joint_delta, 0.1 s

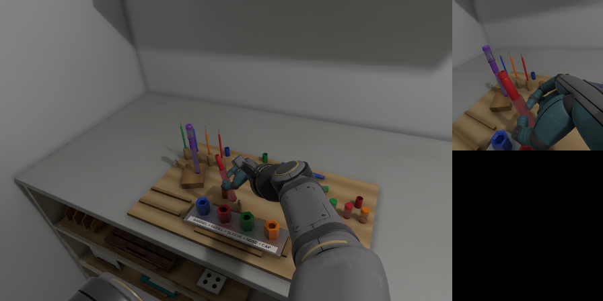R joints 94 62 83 125 -5 32 -8, 425 39 924, -19 79 -58, 98 17 -9, 5, tips 15 26 90, 16 50 92, 5 38 54. Torso joints 492. Base. Camera 23 -215 1354, 69 42 -59, 46 -89 -9

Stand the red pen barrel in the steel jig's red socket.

R552653470521517531426495t500504499i501496498m500500500 B500500500
